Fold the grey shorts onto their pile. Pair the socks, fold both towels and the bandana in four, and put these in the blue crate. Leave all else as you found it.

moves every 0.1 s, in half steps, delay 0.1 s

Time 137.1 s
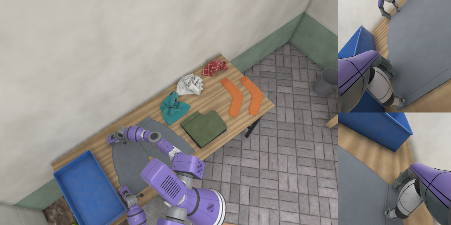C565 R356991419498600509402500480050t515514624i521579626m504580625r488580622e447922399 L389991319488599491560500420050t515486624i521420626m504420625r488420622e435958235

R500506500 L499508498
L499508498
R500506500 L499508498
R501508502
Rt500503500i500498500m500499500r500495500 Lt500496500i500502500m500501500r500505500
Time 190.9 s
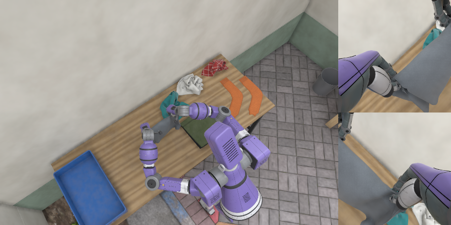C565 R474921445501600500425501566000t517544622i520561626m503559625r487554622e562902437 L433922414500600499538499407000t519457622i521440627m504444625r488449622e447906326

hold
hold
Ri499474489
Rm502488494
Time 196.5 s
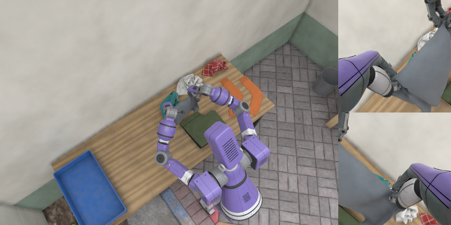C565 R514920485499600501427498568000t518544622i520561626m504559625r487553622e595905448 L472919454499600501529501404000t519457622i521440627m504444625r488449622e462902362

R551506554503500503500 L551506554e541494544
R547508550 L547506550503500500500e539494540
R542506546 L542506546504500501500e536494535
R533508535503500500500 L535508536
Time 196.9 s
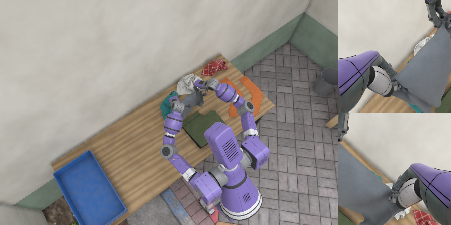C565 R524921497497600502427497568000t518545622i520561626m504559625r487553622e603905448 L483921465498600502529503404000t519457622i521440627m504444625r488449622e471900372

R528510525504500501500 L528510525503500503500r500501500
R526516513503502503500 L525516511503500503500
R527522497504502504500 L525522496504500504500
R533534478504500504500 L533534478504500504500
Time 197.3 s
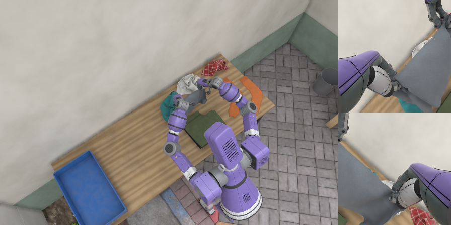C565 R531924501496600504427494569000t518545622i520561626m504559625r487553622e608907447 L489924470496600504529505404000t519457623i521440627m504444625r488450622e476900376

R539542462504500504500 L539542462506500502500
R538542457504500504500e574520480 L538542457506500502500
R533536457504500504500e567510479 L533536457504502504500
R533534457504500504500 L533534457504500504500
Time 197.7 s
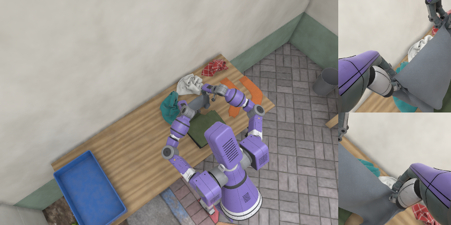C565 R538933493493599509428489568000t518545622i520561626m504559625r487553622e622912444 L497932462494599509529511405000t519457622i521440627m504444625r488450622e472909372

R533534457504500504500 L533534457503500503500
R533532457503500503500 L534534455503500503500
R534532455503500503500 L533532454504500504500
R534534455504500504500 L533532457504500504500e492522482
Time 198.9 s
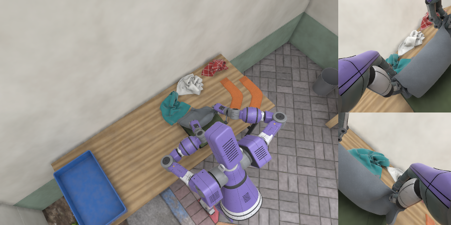C565 R558957466484597520429475566000t518545622i520561626m504559625r487553622e656907426 L517956435485597520527524407000t519457622i521440627m504444625r488450622e470929359

R529542461504500504500 L530542463504500504500
R529542461504500504500 L529542461503500503500
R529544461504500501500 L529544461503500503500
R529544461504500501500 L527544463504500504500
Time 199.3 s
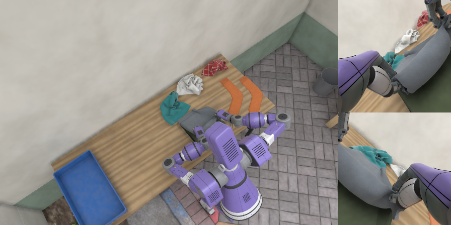C565 R564966458482596523430471565000t518545622i520561626m504559625r487553622e661902422 L523965427483596523527527408000t519457622i521440627m504444625r488450622e472935356

R527542463504500504500 L529542464504500504500e513528488
R528546466504500504500i499473488 L527546463503500503500e515526489
R526546467503500503500 L526546464503500503500e516528485
R522542472501500501500 L522542472e516526485
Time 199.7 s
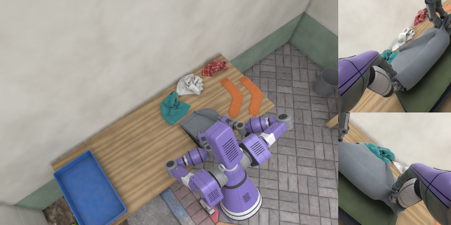C565 R570976450480594526431467564000t519545622i521561626m504559625r487553622e662900420 L529975419480594527526531409000t519457622i521440627m504444625r488450622e475941353

R517536478 L517536478e512518489
R512530484m500487494 L512530484
R508522488 L509520490
L507514493
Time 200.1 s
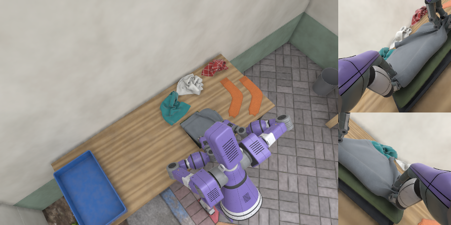C565 R573982446479594527431466564000t519545622i522561626m504559625r487553622e663902419 L532982415480594527526532409000t519457622i521440627m504444625r488450622e478946351

R504510498
R503510500t501532481 L500504500
hold
hold
hold
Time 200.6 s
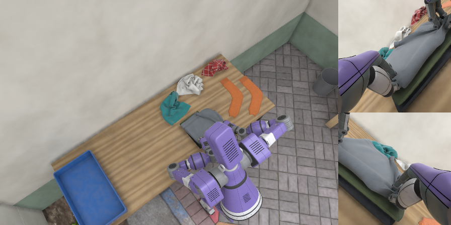C565 R574983445478594527431466564000t519544622i522561627m503559625r487553622e663903419 L533982415480594528526532409000t519457622i521440627m504444625r488450622e478947350

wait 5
R500494500 L499494501
R500482500t501531482 L499484501500500500500
R500484500500500500500t500523488i498478491m501490496r501500500 L499484501t500476488i499523491m501509496r500498500
R501490501t497506498i498488496m501495498r500503500 Lt497493498i499512496m500503499r500494500
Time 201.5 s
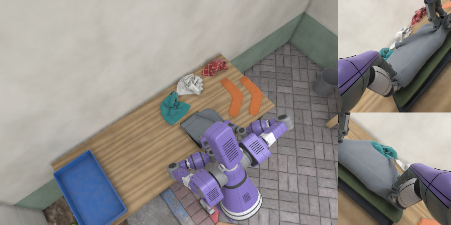C565 R574980445479594527431466564000t519545622i522561626m503559625r487553622e663901419 L532980415480594528526533409000t519457622i521440627m504444625r488450622e478946351

Rt496493502i498496499m501498500r500505500 Lt495505501i498504498m500499500r500492500
Rt495492502i497497499m501499500 Lt492506501i494502498m499498500
Rt496493502i499497499 Lt493506501i497503498
Rt497494500i499500499m500501499r500503500 Lt496505501i499501499m500496501r500497500
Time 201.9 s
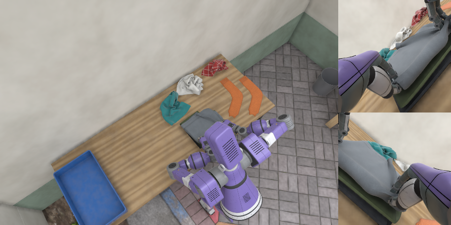C565 R574980445479594527431466564005t516537624i521558626m504558626r487557622e663900419 L532980415480594528526532409006t516464624i521441626m504443625r488443622e478946351

Rt498493500i500503500m500503500r500503500 Lt497505500i499499499m500496500r500496500
Rt500497500m500503500 Lt499504500i500498500m500497500r500497500
Rt501500500 Lt500502500i500498500
Rt501500500i500503500m500503500r500503500 Lt502501500i501496501m500498500r500497500
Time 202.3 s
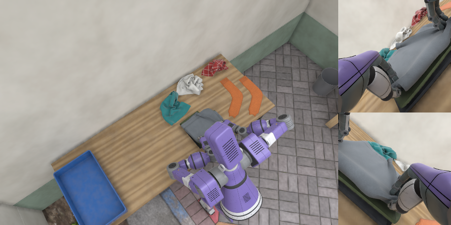C565 R574980445479594527431466564014t514531625i521560625m504560626r487560622e663900419 L532980415480594528526532409015t513469625i520440625m504439625r488439622e478946351

Rt501499500i500503500m500503500r500504500 L500498500m500497500r500497500
Ri500503500
hold
Rt500498500i500502500m500501500r500501500 Lt501502500i500498500m500498500r500498500
R500498500t500496500i500504500m500504500r500503500 Lt500503500i500496500m500497500r500496500
Ri500503500 Lt500503500
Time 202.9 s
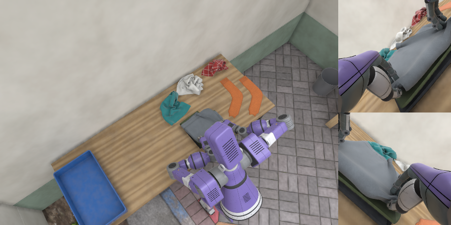C565 R574980446479594527431466564018t515530625i521564625m504563626r487564622e663900419 L532980415480594528526532409019t515470625i521437626m504436625r488436622e478946351

Li500498500
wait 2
Rt500499500i500502500m500501500r500502500 Lt500502500i500498500m500498500r500499500
R500500500499500499500t500497500i500503500m500503500r500503500 L500498500499500499500t500503500i500497500m500497500r500497500
R499496501497500497500t500499500i500502500m500501500r500501500 L499494501496500499500t500502500i500499500m500498500r500499500
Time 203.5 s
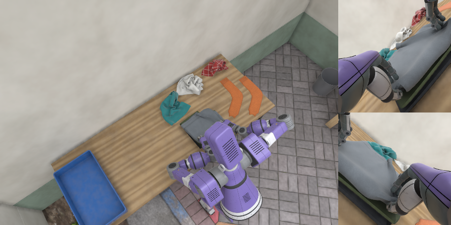C565 R574979446479594527431466564025t515526625i521567625m504567626r487568622e663899419 L532980415480594528526532409025t515473625i521433626m504433625r488432622e478946351

R500486503495500493500t500495500i500505500m500505500r500505500 L497486500493500496500t500505500i500495500m500495500r500495500
R502474504491500489500t500498500i500501500m500501500r500501500 L496476499490500491500t500502500i500498500m500498500r500499500
R502466504487500488500t500493500i500506500m500506500r500507500 L494466498487500491500t500507500i500493500m500493500r500493500e488482511
R500462506487498491500i500505500m500505500 L493462499487500491500e488478513
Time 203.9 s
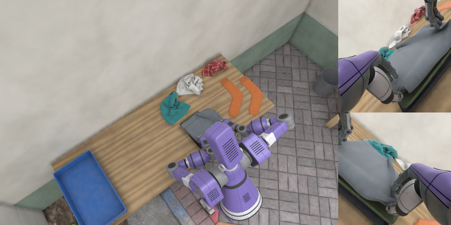C565 R574976446483596523430472565033t515523625i521571625m504571626r487572622e663896419 L532977415483596523527527407034t515477625i521429626m504429625r488428622e477945351

R504466511490496491500 L490464499487500491500
R504468517490496491500 L483468495488500492500
R502470525491496492500 L471470493493500493500
R499472537493494493500t500499500i500501500m500501500r501501500 L458474493493500493500t501502500i500499500m500499500r500499500
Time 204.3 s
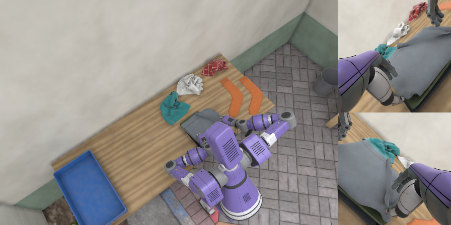C565 R575969448490599514427483566043t515518625i521576626m504576626r487577622e663889419 L530969414489599513528516405044t514482625i521424626m504424625r488423622e474941353

R497474551493494493500t500497500i500502500m500502500r501502500 L444474491491500495500t501503500i500498500m500498500r500498500
R495474560493496493500r500502500e498518506 L437474490491500495500e452466463
R494478558494496495500i500502500 L440478490493500493500t500501500
R495482551494496495500 L444482491494500495500
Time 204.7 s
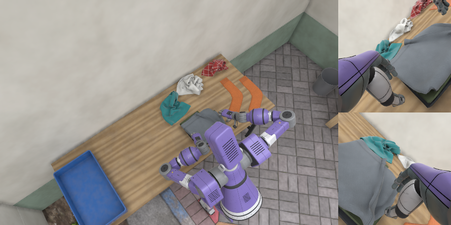C565 R575963458495600508423491564047t515516625i521578626m504578626r488578622e663888420 L519963412494600507529509405047t515485625i521422626m504422625r488422622e465935346

R497488540496496496500 L456486493496500496500
R498490530496496499500 L467490495
R498494517 L481496497
hold
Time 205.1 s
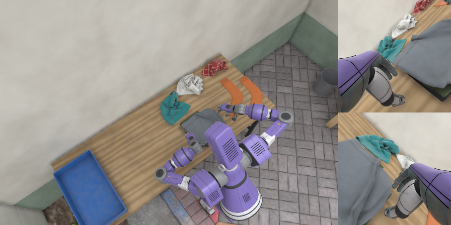C565 R574960467497600504421495561048t515515625i521579625m504578626r487579622e662896421 L509960410497600504529505404048t515485625i521422626m504422625r488421622e459931339

hold
hold
R487500497 L499500499499498499500
R471502493499498501500 L497500497
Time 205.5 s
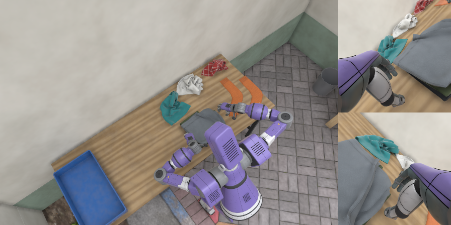C565 R574960468497600504421496561048t515515625i521579625m504578626r487579622e661897421 L508960410497600504529505404048t515485625i521422626m504422625r488421622e459931338

R454502491496494502500 L491500495499496499500
R441504491496494502500 L487502491499496499500
R434506490496494502500 L481502488499496499500
R428510487495492503500 L475500486497494497500
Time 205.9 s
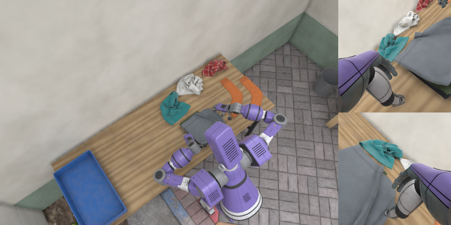C565 R563960466496600501419496559048t515515625i521579625m504578626r487579622e656911424 L506960408498600503531503405048t515485625i521422626m504422625r488421622e458930337

R427510489495492503500 L469500483496494499500
R430512492495494503500 L466500481496494499500
R432512493496494504500 L462500480499494499500e482482463
R433514494497492503500 L459500480499494499500e482478457
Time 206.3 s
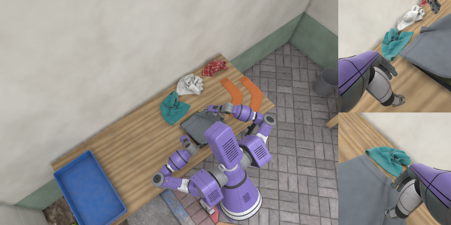C565 R547963464493600496416497554048t515515625i521579625m504578626r487579622e643926429 L499960404499600500536500407048t515485625i521422626m504422625r488421622e455929331

R427520495 L450500478499494499500
R423524496 L439500475499494499500
R433534497 L431500476500492500500
R451538502 L432500477500492500500
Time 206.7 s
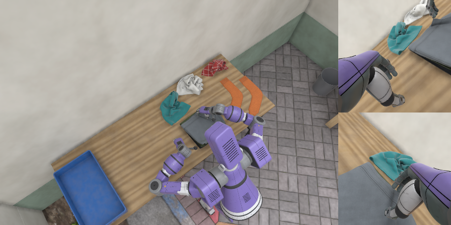C565 R532967463493600495414497552048t515515625i521579625m504578626r487579622e628935432 L487960399500600499540499408048t515485625i521422626m504422625r488421622e451924319

R469546505 L442500484500494500500
R489544506 L460500491500494500500
R499540504 L473500495
R500532503 L483500495500496500500
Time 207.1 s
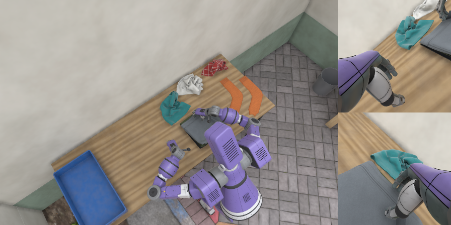C565 R526977464493600495415497552048t515515625i521579625m504578626r487579622e621940431 L476960396500600499544499410048t515485625i521422626m504422625r488421622e450919309

R499518501 L490500499
hold
hold
hold
R506500502499500501500
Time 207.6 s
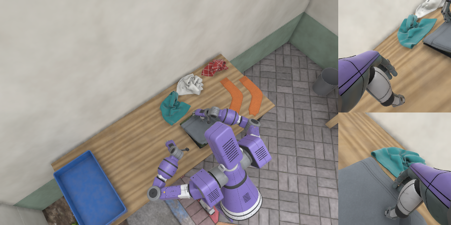C565 R526980464493600495415496552048t515515625i521579625m504578626r487579622e621941430 L474960396500600499546499411048t515485625i521422626m504422625r488421622e450919308

R510500509
R517500517
R521502521
R524504524499500501500
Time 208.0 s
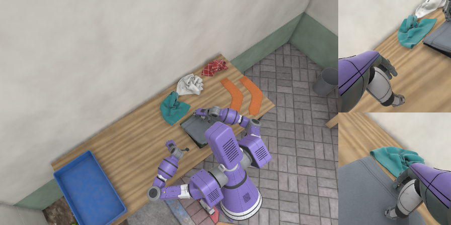C565 R528980466492600494415496552048t515515625i521579625m504578626r487579622e622940430 L475960396500600499546499411048t515485625i521422626m504422625r488421622e450919308

R527504527
R526504528
R526506528
R524506527
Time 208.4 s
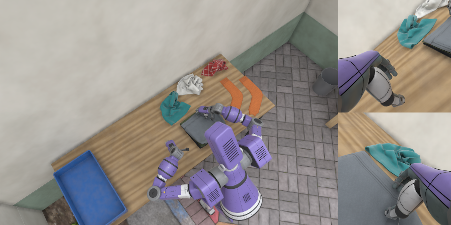C565 R533981471491599494415496552048t515515625i521579625m504578626r487579622e626938430 L475960396500600499546499411048t515485625i521422626m504422625r488421622e450919308

R524506527
R526502531
R527500530
R526498525t499500499
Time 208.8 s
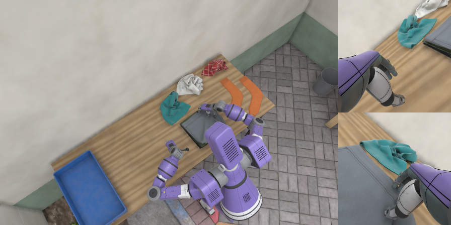C565 R539982477491599494415496552048t516515625i521579625m504578626r487579622e628937430 L475960396500600499546499411048t515485625i521422626m504422625r488421622e450919308

R527498524
R525492523
R525486520
R524478516
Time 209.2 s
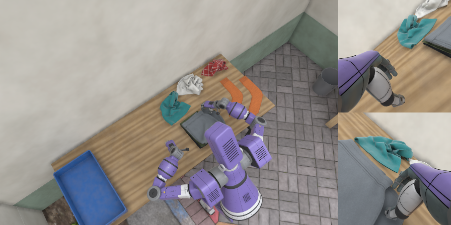C565 R545981483491599494415496552048t515515624i521579626m504578626r487579622e630935431 L475960396500600499546499411048t515485625i521422626m504422625r488421622e450919308

R524474516
R524472516
R525472517t500500501
R525476514500502497500
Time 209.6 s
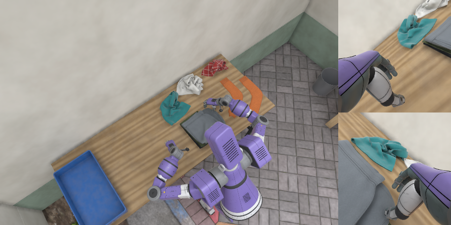C565 R550976486491599494415496552048t515515624i521579626m504578626r487579622e633931431 L475960396500600499546499411048t515485625i521422626m504422625r488421622e450919308

R526480513501504496500e516478506
R526480513502508494500
R529480512504508496500
R529480512504508496500
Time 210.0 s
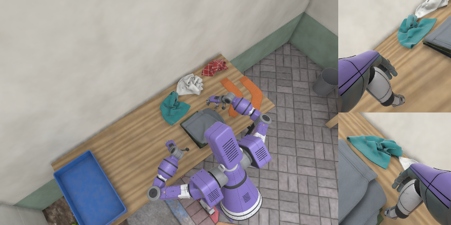C565 R556971489494600495416497555048t515515625i521579626m504578626r487579622e636927432 L475960396500600499546499411048t515485625i521422626m504422625r488421622e450919308

R530482511504508493500
R526484507502508494500
R523488507502508494500
R517492505
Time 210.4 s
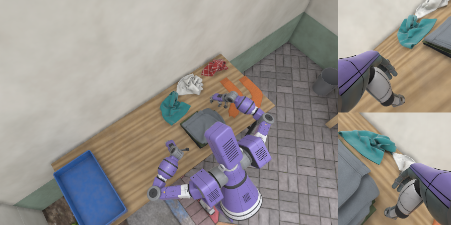C565 R562967491498600498420499560048t515515625i521579626m504578626r487579622e640924432 L475960396500600499546499411048t515485625i521422626m504422625r488421622e450919308

R513492503501502499500
R507496501501502499500
hold
hold
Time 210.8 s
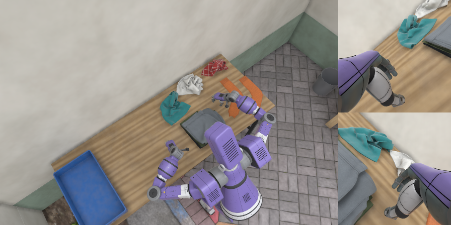C565 R565965492500600499421500562048t515515625i521579625m504578626r487579622e642922431 L475960396500600499546499411048t515485625i521422626m504422625r488421622e450919308

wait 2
B500498500
B500495500
B500492500
B500489501
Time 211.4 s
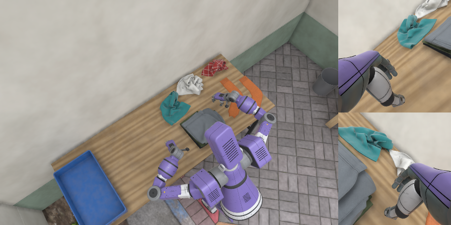C565 R566965493500600500421500562048t515515625i521579626m504578626r487579622e643922432 L475960397500600500546499411048t515485625i521422626m504422625r488421622e450919308

B499486501
B499484501
B499482500
B499479501
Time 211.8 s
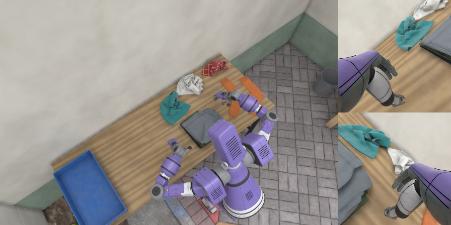C565 R570965496500600499421500562048t515515625i521579626m504578626r487579622e647922435 L480960400500600499546499411048t515485625i521422626m504422625r488421622e455919311

B499477501
B500475501
B500473501
B499471501
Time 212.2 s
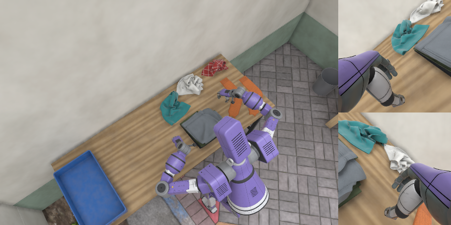C565 R578965501500600500421500561048t515515625i521579626m504578626r487579622e655922441 L488960405500600500546499411048t515485625i521422626m504422625r488421622e463919316

B498469501
B499468501
B499467501
B499464501
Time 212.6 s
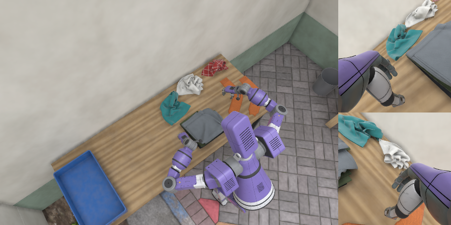C565 R589965508500600499421500561048t515515625i521579626m504578626r487579622e666922448 L499960412500600499546500411048t515485625i521422626m504422625r488421622e474919323

B499463501
B499462502
B498461502
B498461501
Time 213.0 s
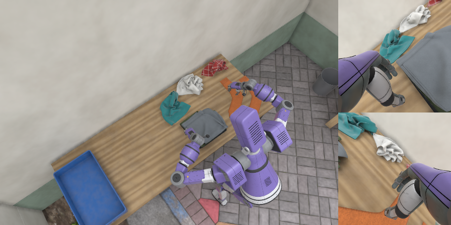C565 R601965517500600499421500561048t515515625i521579626m504578626r487579622e679922458 L512960420500600499547499412048t515485625i521422626m504422625r488421622e488919332

R500500500 B499461501
B499461501
B499460502
B499461502
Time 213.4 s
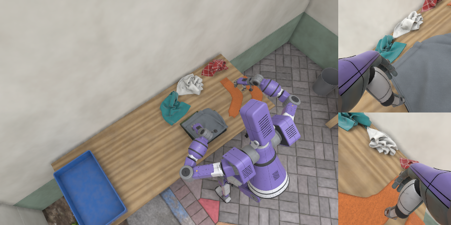C565 R615965527500600499420500561048t515515625i521579626m504578626r487579622e693922468 L526960430500600499547499412048t515485625i521422626m504422625r488421622e502919341

B499460502
B498461501
B498461501
B499463501
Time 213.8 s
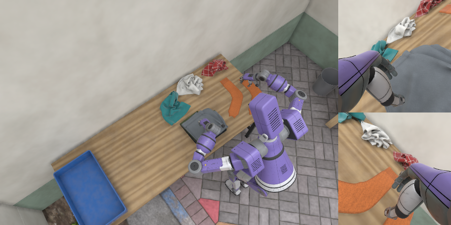C565 R628965537500600499420500560048t515515625i521579626m504578626r487579622e706922478 L540960439500600499547499412048t515485625i521422626m504422625r488421622e517919350

B499463501
B499465501
B499465502
B499468502
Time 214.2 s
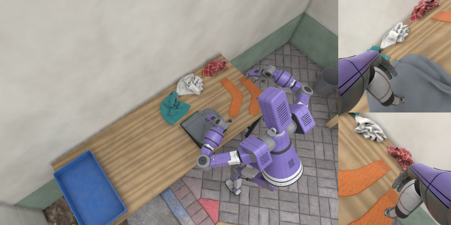C565 R641965546500600499420500560048t515515625i521579625m504578626r487579622e719922487 L553960448500600499548499412048t515485625i521422626m504422625r488421622e530919359

B499469501
B499471501
B499472501
B499475501
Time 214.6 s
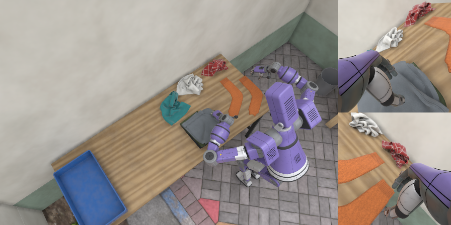C565 R651965554500600499420500560048t515515625i521579626m504578626r487579622e730922495 L563960455500600499548499412048t515485625i521422626m504422625r488421622e541919366

B499476501
B499479501
B499482500
B499484500
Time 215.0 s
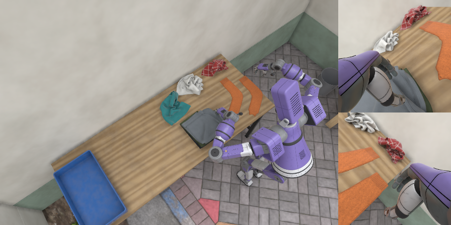C565 R659965560500600499419500559048t515515625i521579626m504578626r487579622e738922501 L572960461500600499548499412048t515485625i521422626m504422625r488421622e550919372

B500486501
B500489501
L500500500 B500492500
B500495500
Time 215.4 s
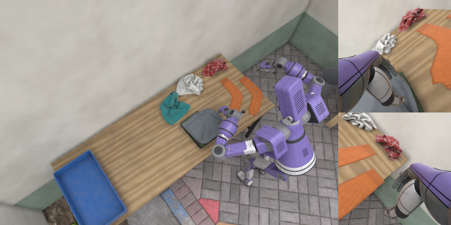C565 R664965563500600499419500559048t515515625i521579626m504578626r487579622e743922505 L577960464500600499549499413048t515485625i521422626m504422625r488421622e555919375

hold
hold
hold
E492500
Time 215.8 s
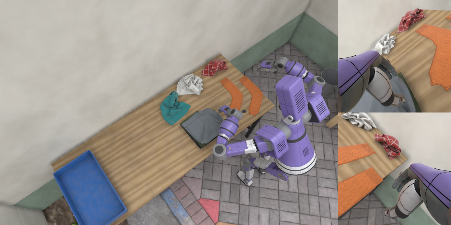C565 R665965564500600499419500559048t515515625i521579626m504578626r487579622e744922506 L578960465500600499549499413048t515485625i521422626m504422625r488421622e556919376

E477500
E464500
E466500
hold
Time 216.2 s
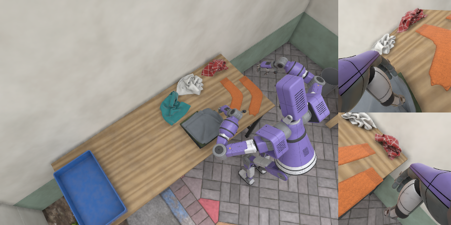C565 R665965564500600499419500559048t515515625i521579625m504578626r487579622e744922506 L578960465500600499549499413048t515485625i521422626m504422625r488421622e556919376

hold
hold
hold
hold
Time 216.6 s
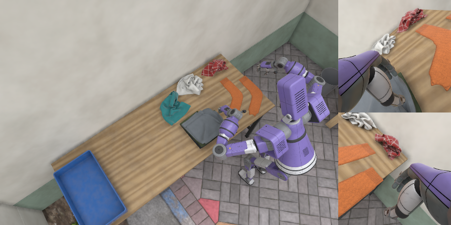C565 R665965564500600499419500559048t515515625i521579626m504578626r487579622e744922506 L578960465500600499549499413048t515485625i521422626m504422625r488421622e556919376

hold
L502500501
R496502499500502500500 L514500505500504500500
R490502498 L529502511500510500500
R482504495500504500500 L545504516500514500500
R479506492500506500500 L555504519500518500500
